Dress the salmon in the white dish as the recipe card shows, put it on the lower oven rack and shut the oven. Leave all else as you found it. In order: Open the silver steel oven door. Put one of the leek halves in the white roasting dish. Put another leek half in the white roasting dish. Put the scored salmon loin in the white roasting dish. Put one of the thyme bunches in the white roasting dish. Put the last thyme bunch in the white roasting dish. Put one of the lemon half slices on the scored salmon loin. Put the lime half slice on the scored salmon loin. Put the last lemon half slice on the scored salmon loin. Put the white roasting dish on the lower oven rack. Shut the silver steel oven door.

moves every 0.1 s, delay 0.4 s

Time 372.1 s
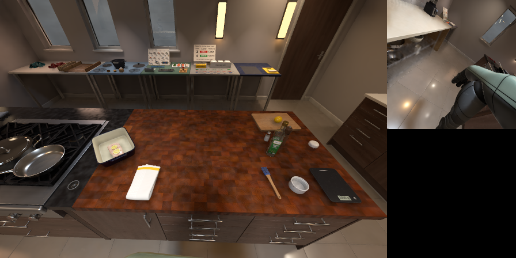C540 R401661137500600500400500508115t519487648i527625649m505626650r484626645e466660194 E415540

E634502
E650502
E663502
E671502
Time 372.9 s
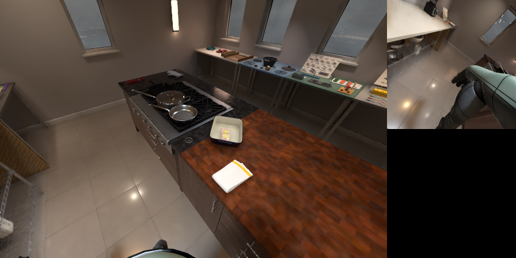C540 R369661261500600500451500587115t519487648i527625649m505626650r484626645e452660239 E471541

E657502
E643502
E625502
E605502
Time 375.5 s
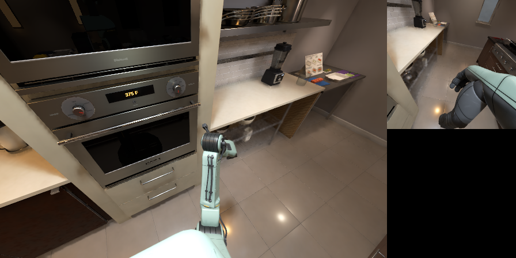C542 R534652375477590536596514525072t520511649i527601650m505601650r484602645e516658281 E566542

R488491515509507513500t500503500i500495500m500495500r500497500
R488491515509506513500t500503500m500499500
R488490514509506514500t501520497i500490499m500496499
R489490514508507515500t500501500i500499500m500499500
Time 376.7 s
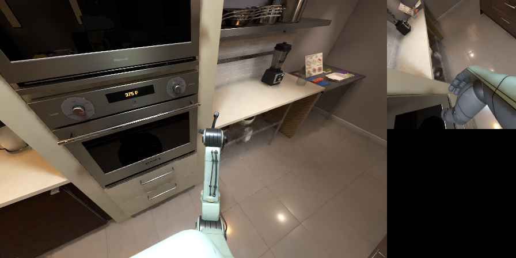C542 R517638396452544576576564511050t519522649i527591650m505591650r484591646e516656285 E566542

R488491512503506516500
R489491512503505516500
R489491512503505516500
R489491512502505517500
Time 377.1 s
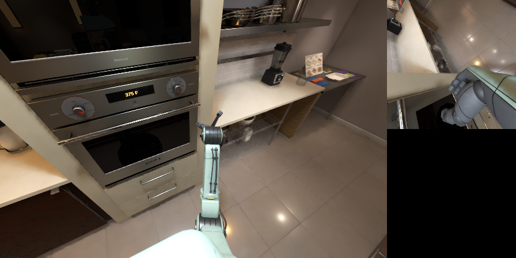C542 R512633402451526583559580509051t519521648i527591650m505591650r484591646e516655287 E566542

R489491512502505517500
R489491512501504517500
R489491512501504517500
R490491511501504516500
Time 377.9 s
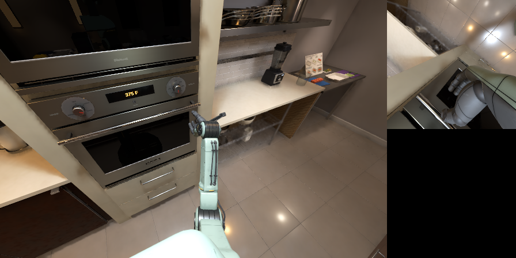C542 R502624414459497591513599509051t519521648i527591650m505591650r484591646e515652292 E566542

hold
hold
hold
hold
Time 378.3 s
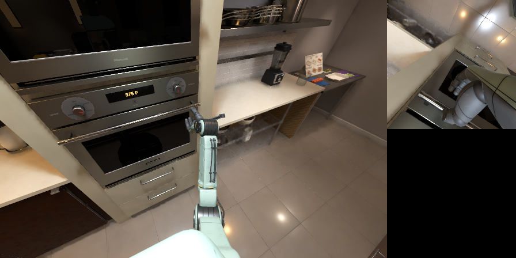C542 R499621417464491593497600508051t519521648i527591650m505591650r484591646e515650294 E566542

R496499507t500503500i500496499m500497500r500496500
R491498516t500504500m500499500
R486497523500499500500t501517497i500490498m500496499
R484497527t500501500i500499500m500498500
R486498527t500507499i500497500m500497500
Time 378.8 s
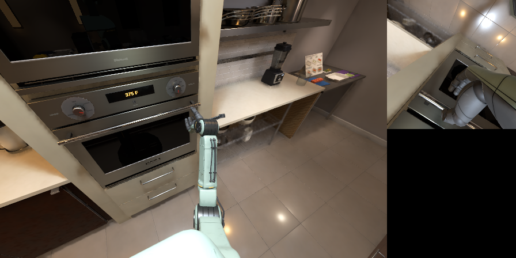C542 R499621417464491593497600508051t519521648i527591650m505591650r484591646e515650294 E566542

R488497523t499494502i500504502m500499501
R492497518i500502501
R495498513t500495501
R497500507
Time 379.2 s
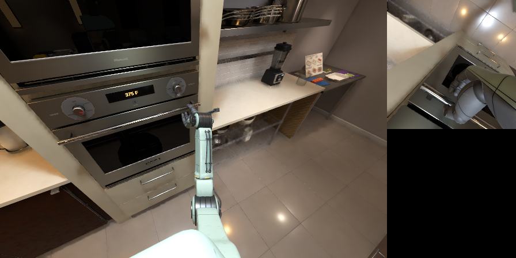C542 R493620428463491593497600508037t520530647i527584649m505587649r484587645e512645300 E566542

R499500502
hold
hold
hold
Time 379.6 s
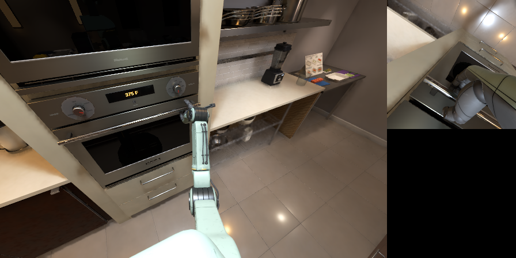C542 R489619436463491593497600508042t519526649i527586650m505587650r484587645e510640306 E566542

Rt500503500i500497500m500498500r500498500
Rt500506500i500494500m500495500r500495500
Ri500494500m500495500r500495500
Rt500505500i500494500m500495500r500495500
Rt500504500i500494500m500495500r500495500
Rt500504500i500494500m500495500r500495500
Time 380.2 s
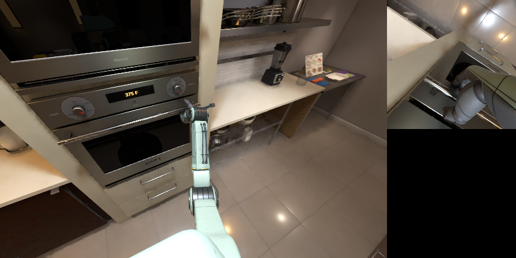C542 R489619436463491593497600508040t520527649i527585650m505586650r484586645e510640306 E566542

Rt500504500i500494500m500494500r500495500
Rt500505500i500494500m500494500r500495500
Rt500505500i500494500m500494500r500495500
Rt500505500i500493500m500494500r500495500
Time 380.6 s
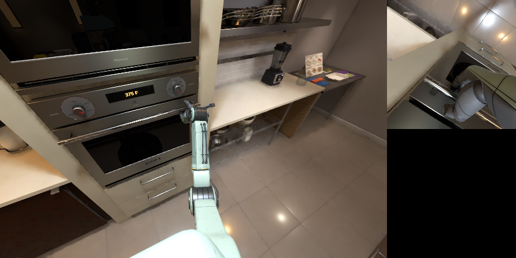C542 R489619436463491593497600508026t520533649i527577650m505579650r484580645e510640306 E566542

Rt500505500i500493500m500494500r500495500
Rt500505500i500493500m500494500r500495500
Rt500505500m500494500r500495500
Rt500505500i500498499m500494500r500495500
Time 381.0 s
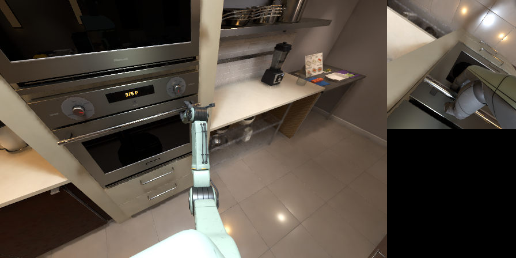C542 R489619436463491593497600508014t520538649i527570650m505572650r484574646e510640306 E566542

Rt499505500r500495500
Rt500510497i500490497m500498499r500493500
Rt502519493i499484495m500497497r500493500
Rt503526488i498478492m500495496
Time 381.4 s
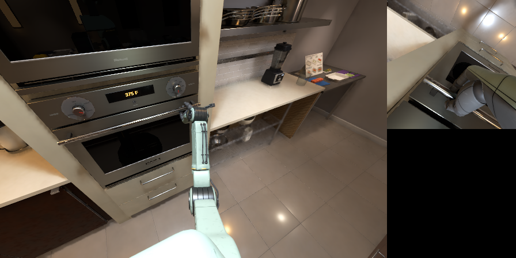C542 R489620436463491593497600508002t520544649i527566652m505565650r484567646e510640306 E566542

Rt503524489i498478491
Rt503522490
Rt504521491i503478491
R503500494
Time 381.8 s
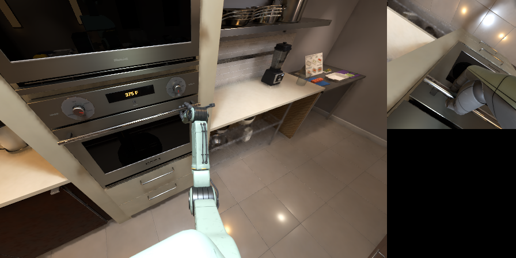C542 R489619436463491593497600508000t520548648i528566652m505560648r484560646e510640306 E566542

R508501487501500500500
R513504476
R518507466502500500500
R523511455502500501500t502523490i499481492
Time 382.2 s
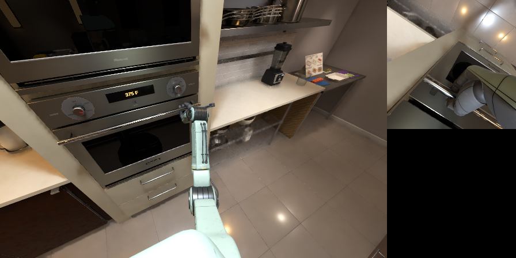C542 R489619436463491593496600508000t521549647i527564651m505558647r484558646e510639306 E566542

R527515447502501501500
R529520445503501501500
R527523448503500501500
R525525452503500500500t503520492i501479492
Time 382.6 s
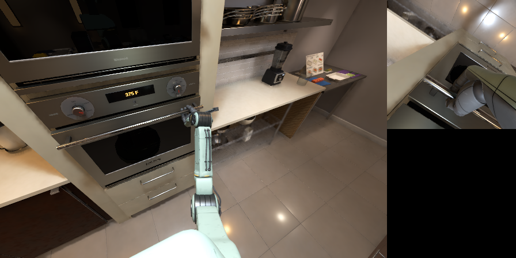C542 R494621427463489592496599510000t521549647i527563651m505558647r484558646e513644300 E566542

R524527455503500500500
R525530456502501501500
R526531457503501501500
R526533458
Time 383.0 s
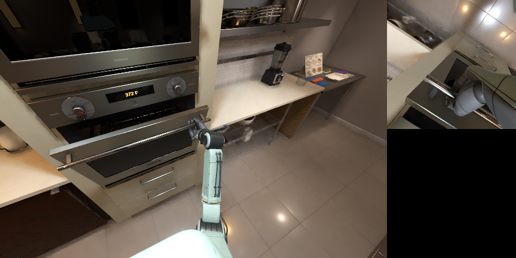C542 R504628407463485592494599514000t520551646i526564651m505558647r484558646e517657283 E566542

R525535460503501499500
R524536462504501499500t502522491i490480491
R523538463504501500500
R521541465503501500500
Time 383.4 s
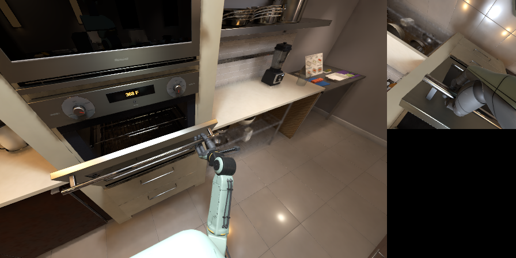C542 R514640388464480591491598518000t522549647i536562651m505557646r484558646e518666260 E566542

R518542467503500500500t507521492i502481493
R516543469503500500500
R515544471502501500500
R514545473502501501500t505520492i503479491
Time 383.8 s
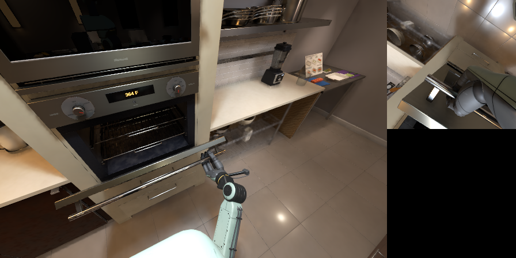C542 R523656371464476590490597522000t518550646i522563650m505557647r484558646e514669238 E566542

R514547475502500501500
R513549477502500500500t503519492i502478491
R511550479502501500500
R510550482502501500500t502517493
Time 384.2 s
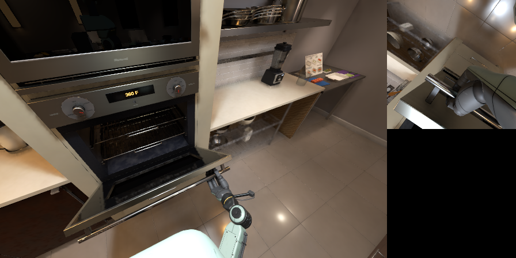C542 R530676358465472589489596526000t521551646i523565651m505558647r484558646e508668224 E566542

R511550485502501500500
R511550486502501500500i489481491
R510548487502500500500i490481491
R509544490501500499500t502517493
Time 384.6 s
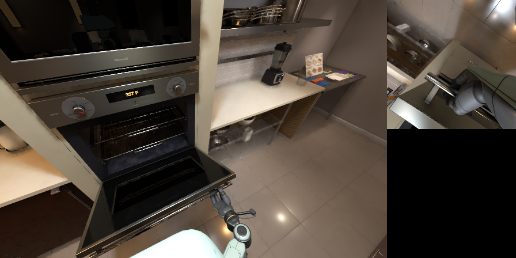C542 R534698349465467588487594530000t523553645i536562650m505557647r484558646e504668221 E566542

R507541492501501499500
R504538493t507515494
R503533494500500499500
R503528495
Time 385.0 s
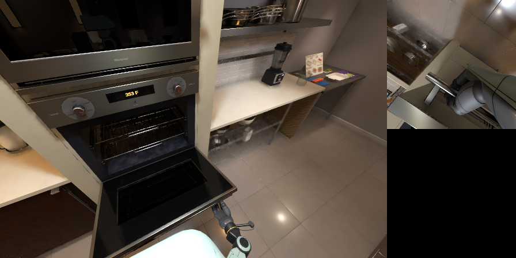C542 R537719344466462586485593535000t520554645i529563651m505557647r484558646e506668227 E566542

R502526496499500500500
R502524496
R502520496499500500500
R502512496
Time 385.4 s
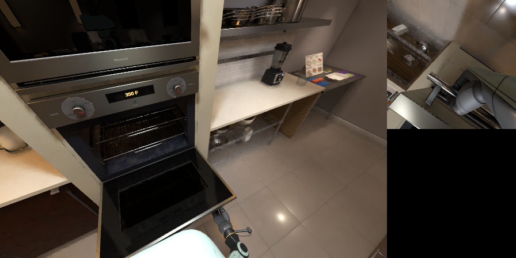C542 R538735342466459585485591538000t519554645i525565651m505558647r484558646e515669236 E566542

hold
hold
hold
R500499499500500500500t507514494i501476490
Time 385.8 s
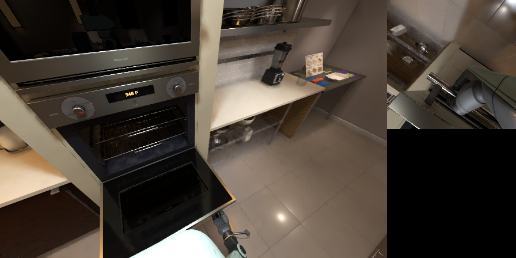C542 R538744342467458584485591539000t519554645i525565651m505558647r484558646e525668246 E566542

hold
hold
hold
Rt504512495i497478491
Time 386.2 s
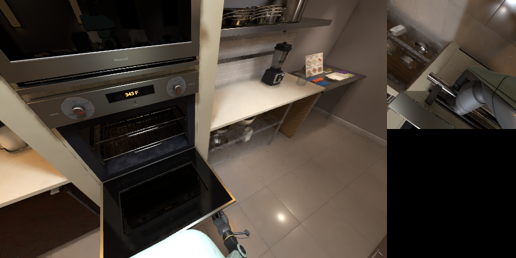C542 R538744342467458585485591539000t519554645i525565651m505558647r484558646e526667247 E566542

Rt502506498i498490497m500499500
Rt499500500i499500500m500501500
Rt498500500i496500500r500501500
Rt499499500i499499499m500502500
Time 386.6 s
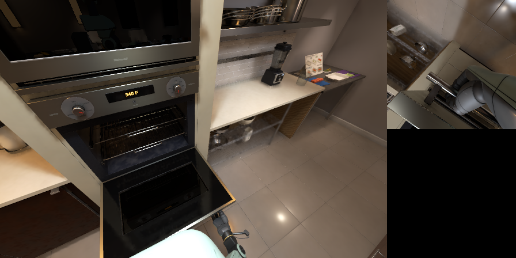C542 R538744342467458584484591539000t521555645i529564651m505558647r484558646e526667247 E566542

Rm500502500r500502500
Rt499497500i499499499m500503500r500503500
R501500500t499491501i499505499m500508501r500507500
Rt498483502i499511498m500514502r500513500
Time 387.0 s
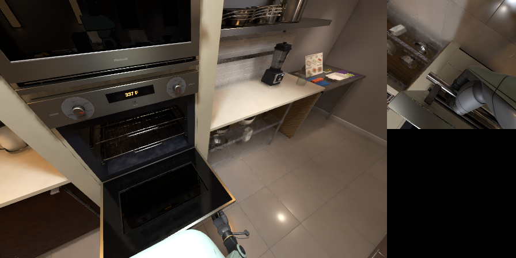C542 R538744342467458584484591539000t521554645i530569652m505558647r484559646e526667247 E566542

Rt499481503i499514498m500516503r500518501
Rt499483502m500515502r500511499
Rt500490501i499505500r500510500
Rt500496500
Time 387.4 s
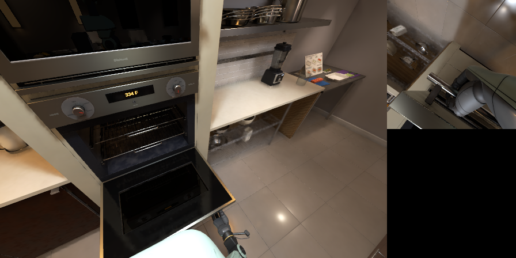C542 R538744342467458585485591539000t520549646i528570651m505564647r484564645e525667247 E566542

Rt500497501
Ri500499500r500502500
Rt500497501
Rt499496501
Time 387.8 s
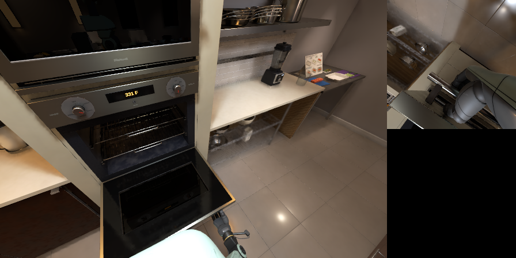C542 R538744342467459585485591539031t520532648i527583650m505581650r484579645e525667247 E566542

Rt499495501
hold
R503503493499500500500t499494501
R508509482
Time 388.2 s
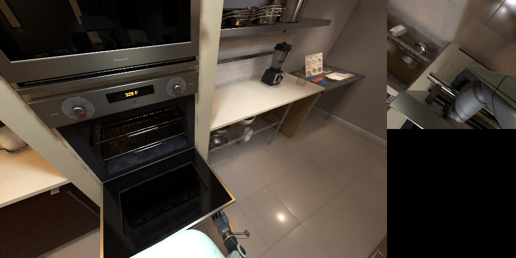C542 R538744342467458585485591539030t520532648i527582650m505581650r484582646e525667247 E566542

R512511473499500499500
R515509469t501502499
R517503465t501504499
R519495464
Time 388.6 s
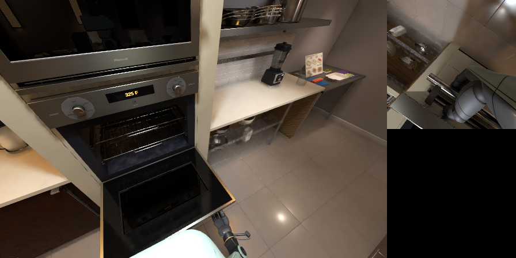C542 R539745340467459585485591538034t519528649i527582650m505581650r484582646e526667247 E566542

R517490468
R510485481
R504480493
R501479498500500500500
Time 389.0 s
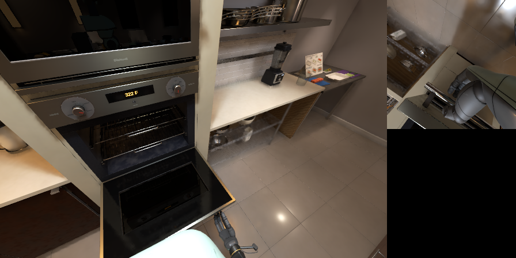C542 R546748325466460585485592537033t519529649i527582650m505582650r484582646e530667245 E566542

R500479497
R501478497
R501473498
R500467499500500500500
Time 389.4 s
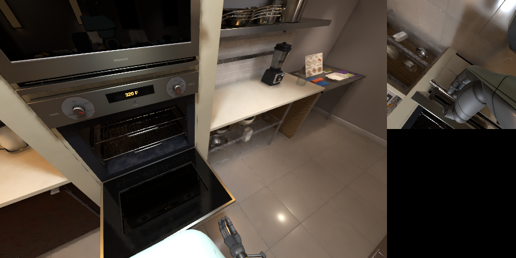C542 R551740319466461585486592537032t520530648i527582650m505582650r484582646e521669238 E566542

R499463500
R498459501500499499500
R497456502499497497500
R495464504498494494500
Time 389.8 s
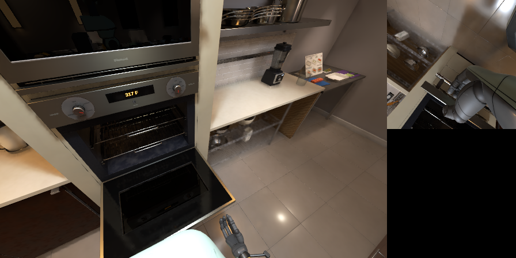C542 R551729318466461586486592536032t520530648i527582650m505582650r484582646e510669234 E566542

R491478507498490491500
R488488509497487489500
R488492510496486488500
R488494509497487487500
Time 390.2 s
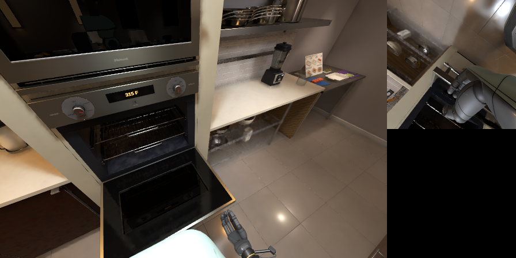C542 R550711318462466586488594533032t520530648i527582650m505582650r484582646e499668229 E566542

R489494509497487487500
R490493508496488487500
R490493507497488487500
R490493507497488487500
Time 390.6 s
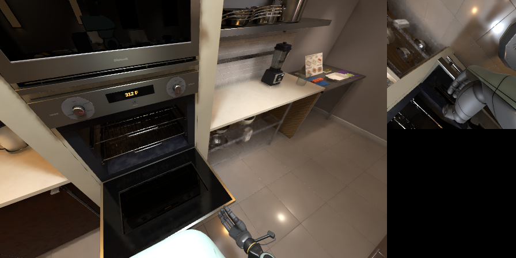C542 R544707322441479578499597526032t520530648i527582650m505582650r484582646e500668228 E566542

R491493508497488486500
R491492508497488486500
R491491507497489486500
R492490507498489486500
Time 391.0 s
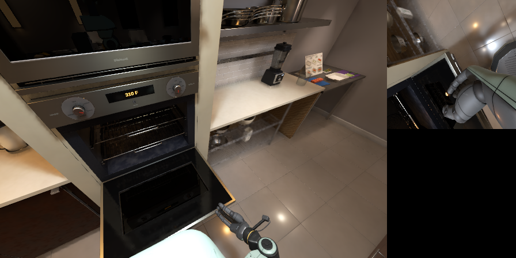C542 R538705325425496566515596522032t520530648i527582650m505582650r484582646e503668228 E566542

R493489507498489486500
R494488507498489485500
R493487507499490485500
R493485508500490485500
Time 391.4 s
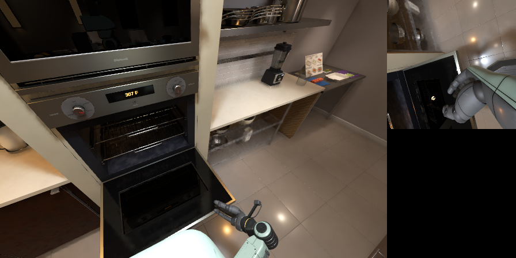C542 R534702327416517552532592522032t520530648i527582650m505582650r484582646e507669229 E566542

R493483508500491484500
R493481508500491484500
R493480508500491485500
R493478508501492484500
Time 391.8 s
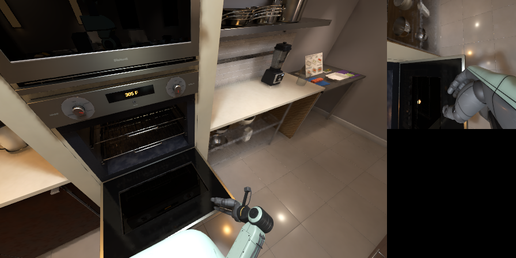C542 R531697330415538537548583526032t520530648i527582650m505582650r484582646e510669231 E566542

R492475508503492484500
R491472507503493484500
R491470507503494484500
R490467507504494484500
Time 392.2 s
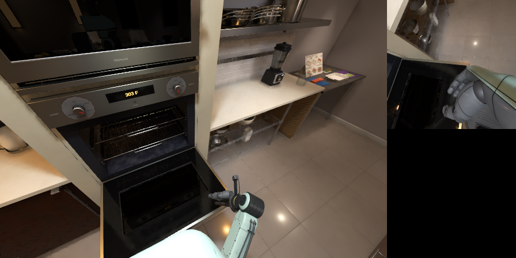C542 R528690333423558526564569534032t520530648i527582650m505582650r484582646e513669234 E566542

R489465505506494485500
R490469504505496487500
R492477503504497491500
R495487502503498495500
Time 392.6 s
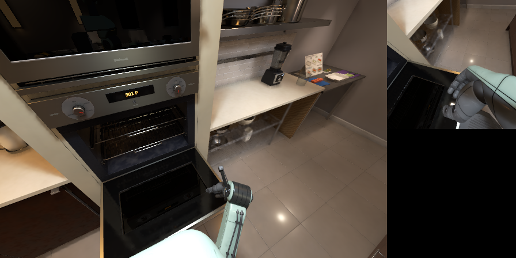C542 R525678336438575522575549544032t520530648i527582650m505582650r484582646e514669238 E566542

R498495500
R500499500
hold
hold
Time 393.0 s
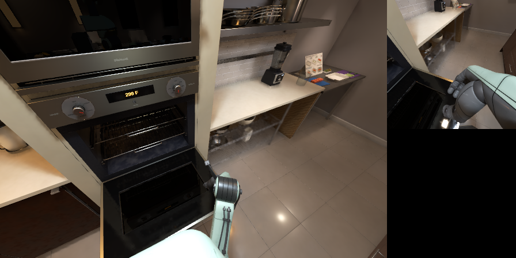C542 R522666337451584525580532551032t520530648i527582650m505582650r484582646e515669242 E566542

E492501
E470504
E439507
E406511
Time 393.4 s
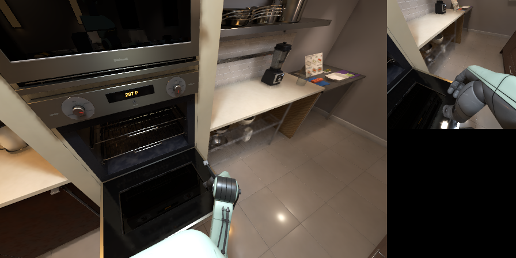C542 R521665338452584525580531551032t520530648i527582650m505582650r484582646e515669242 E566542

E379514
E362517
E356518
E363517
